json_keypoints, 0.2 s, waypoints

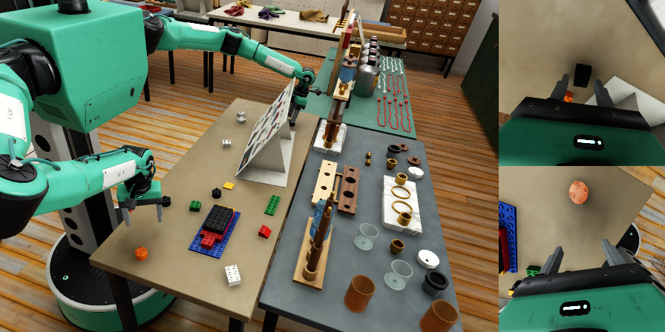R 336 -169 774, 0 -1 -100, -80 -60 0, 77. L 528 696 760, -16 -10 -98, 52 -85 1, 50. Base. Camera 824 -685 1475, -27 76 -59, 92 38 8
{"right": {"points": [336.1, -168.4, 893.6, 375.5, -140.2, 773.5, 297.3, -198.3, 773.7]}, "left": {"points": [546.7, 708.7, 878.2, 546.2, 666.3, 760.5, 509.5, 726.4, 760.1]}, "base": [0.0, 0.0, 0.000]}

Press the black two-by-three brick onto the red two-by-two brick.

{"right": {"points": [336.3, -168.3, 893.8, 375.3, -140.7, 773.4, 296.8, -198.3, 774.2]}, "left": {"points": [545.5, 708.2, 866.0, 544.1, 665.4, 748.5, 507.9, 725.8, 748.1]}, "base": [0.1, -0.5, 0.000]}
